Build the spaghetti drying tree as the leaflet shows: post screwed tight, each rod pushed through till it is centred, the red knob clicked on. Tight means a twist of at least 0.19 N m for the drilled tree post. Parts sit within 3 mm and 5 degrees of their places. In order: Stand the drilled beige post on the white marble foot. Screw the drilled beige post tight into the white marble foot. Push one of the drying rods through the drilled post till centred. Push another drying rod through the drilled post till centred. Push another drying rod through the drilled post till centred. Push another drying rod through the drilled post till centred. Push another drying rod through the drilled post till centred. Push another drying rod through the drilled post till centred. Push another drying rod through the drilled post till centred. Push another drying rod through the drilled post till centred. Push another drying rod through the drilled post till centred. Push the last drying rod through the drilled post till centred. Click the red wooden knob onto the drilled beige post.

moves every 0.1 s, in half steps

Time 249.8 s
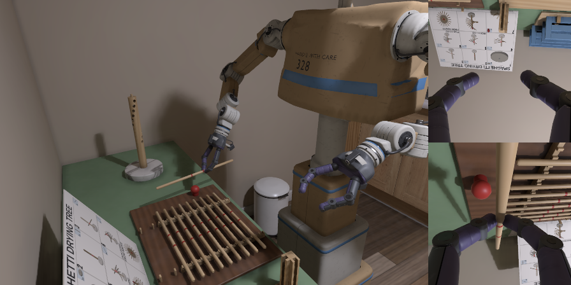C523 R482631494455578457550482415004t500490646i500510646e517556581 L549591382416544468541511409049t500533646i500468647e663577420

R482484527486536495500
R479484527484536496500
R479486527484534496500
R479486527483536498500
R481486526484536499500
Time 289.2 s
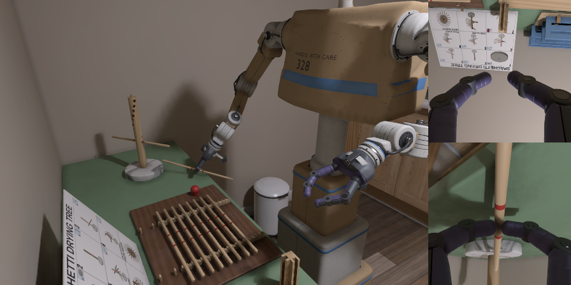C523 R470654536441580506483495402004t500489630i500509631e533568580 L550591382416544468541511409018t500517646i500483646e663577420

R505454515483502503500
R502450511483502505500t500502499i500496498
R499444508481500505500i500497498
R495440505479500504500i500496498
R493438503479500504500t500503499
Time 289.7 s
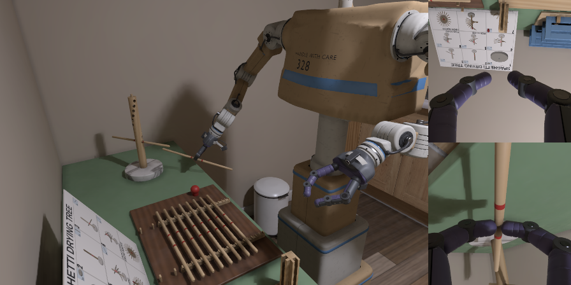C523 R470641539438579494482478404004t500489630i500509630e534558592 L550591382416544468541511409018t500517646i500483646e663577420

R492436501477500504500t500502499
R492436501479500504500t500503499
R489436502479500506500t500503498i500495497
R489440502479500506500i500494497
R486446499481498503500i500495497
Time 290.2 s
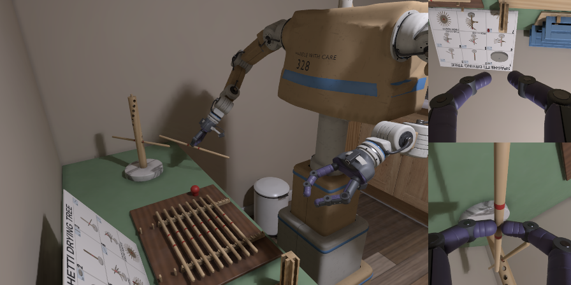C523 R467625539435573479483459410004t500489630i500509630e531543600 L550591382416544468541511409018t500517646i500483646e663577420

R480456498487498502500t500502499i500497499
R471466501493500503500
R467474502
R467482502i500497498
R471486503
